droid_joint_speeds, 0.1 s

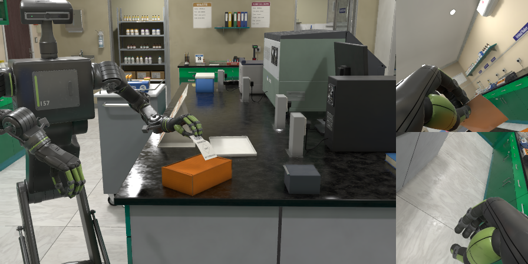R joints 77 29 -75 68 90 -58 -22, 611 -96 165, 0 1 -100, 56 83 1, 17, tips 15 31 124, 21 62 125, 4 63 125, -13 63 121, -27 66 109. L joints -54 39 26 132 -70 -32 114, 357 449 188, 81 29 -51, -48 -17 -86, 0, tips 15 -42 123, 20 -53 124, 4 -52 124, -12 -48 121, -28 -51 109. Torso joints 443. Base. Camera 1715 -325 600, -84 49 -25, 50 86 -1

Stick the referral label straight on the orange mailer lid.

[0.00, 0.01, 0.00, 0.02, 0.00, 0.00, 0.01, 0.82, 0.000, 0.000, 0.000, 0.000, 0.000, 0.000, 0.000, 0.000, 0.000, 0.000, 0.000, 0.000, 0.000, 0.000, 0.000, -0.01, -0.03, -0.01, 0.02, -0.03, 0.00, 0.01, 1.00, 0.000, 0.000, 0.000, 0.000, 0.000, 0.000, 0.000, 0.000, 0.000, 0.000, 0.000, 0.000, 0.000, 0.000, 0.000, 0.001, 0.000, 0.000, 0.00]
